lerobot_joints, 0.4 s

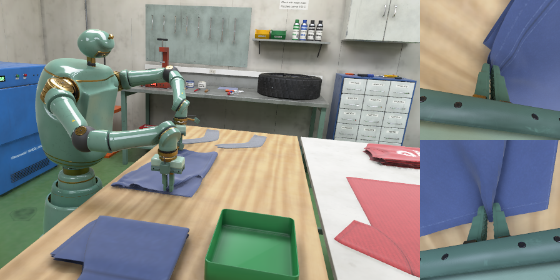R joints 71 39 -43 65 105 -124 -34, 613 -361 20, 0 10 -99, 100 1 0, 11. L joints 116 16 -120 90 125 -75 110, 528 68 35, 0 0 -100, 35 -94 0, 4. Torso joints 230. Base. Camera 951 -1411 525, -17 94 -28, 98 20 5
{"right_j1.pos": 70.7, "right_j2.pos": 38.6, "right_j3.pos": -42.5, "right_j4.pos": 64.8, "right_j5.pos": 105.1, "right_j6.pos": -123.5, "right_j7.pos": -33.8, "right_grip.pos": 10, "left_j1.pos": 116.1, "left_j2.pos": 15.5, "left_j3.pos": -120.4, "left_j4.pos": 90.1, "left_j5.pos": 125.2, "left_j6.pos": -75.0, "left_j7.pos": 109.5, "left_grip.pos": 4, "t1.pos": 230.4, "forward.pos": 0.0, "left.pos": 0.0, "turn_left.pos": 0.0}

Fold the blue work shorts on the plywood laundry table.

{"right_j1.pos": 71.2, "right_j2.pos": 38.1, "right_j3.pos": -42.6, "right_j4.pos": 63.6, "right_j5.pos": 104.8, "right_j6.pos": -123.6, "right_j7.pos": -34.3, "right_grip.pos": 5, "left_j1.pos": 116.1, "left_j2.pos": 15.4, "left_j3.pos": -120.5, "left_j4.pos": 90.2, "left_j5.pos": 124.7, "left_j6.pos": -74.9, "left_j7.pos": 109.9, "left_grip.pos": 0, "t1.pos": 230.4, "forward.pos": -0.1, "left.pos": 0.1, "turn_left.pos": 0.0}
